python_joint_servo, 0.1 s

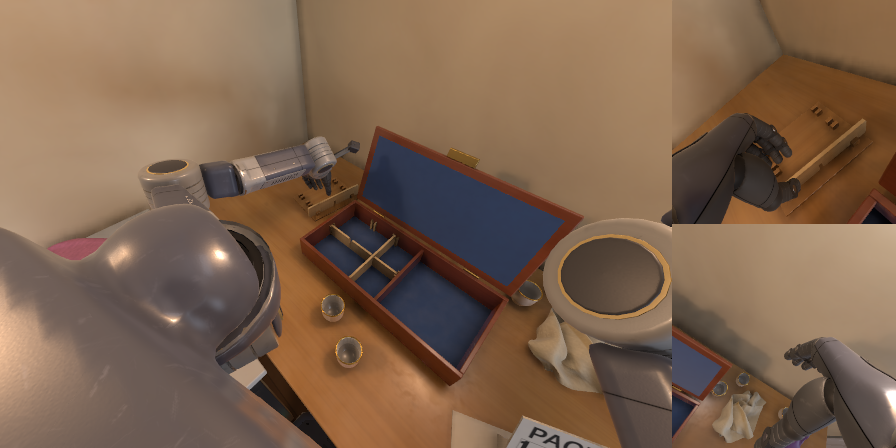R joints -34 105 26 60 -51 -115 -10, 559 -81 1310, 0 0 -100, 100 0 0, 96, tips 15 -12 123, 21 106 124, 4 106 125, -13 107 122, -28 104 102. L joints 75 79 -98 77 45 -62 89, 528 547 888, 19 -8 -98, -36 -93 1, 27, tips 15 -26 124, 21 -68 125, 4 -68 125, -13 -68 122, -27 -71 109. Torso joints 570. Base. Head 45 47. Camera 90 59 1430, 48 48 -74, 71 -70 0
right.servo_j([-0.594, 1.834, 0.455, 1.039, -0.887, -2.015, -0.170])
right.gripper.move(0.096)
right.move_thumb(0.015, -0.012, 0.123)
right.move_index(0.021, 0.106, 0.124)
right.move_middle(0.004, 0.106, 0.125)
right.move_ring(-0.013, 0.107, 0.122)
right.move_little(-0.028, 0.104, 0.102)
left.servo_j([1.311, 1.384, -1.702, 1.352, 0.784, -1.090, 1.545])
left.gripper.move(0.027)
left.move_thumb(0.015, -0.026, 0.124)
left.move_index(0.021, -0.068, 0.125)
left.move_middle(0.004, -0.068, 0.125)
left.move_ring(-0.013, -0.068, 0.122)
left.move_little(-0.027, -0.071, 0.109)
torso.move(0.570)
base.move(0.000, 0.000, 0.000)
head.move(0.789, 0.825)

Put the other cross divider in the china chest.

right.servo_j([-0.595, 1.834, 0.455, 1.041, -0.887, -2.017, -0.171])
left.servo_j([1.282, 1.372, -1.696, 1.288, 0.783, -1.064, 1.524])
left.move_little(-0.027, -0.071, 0.110)
head.move(0.787, 0.825)
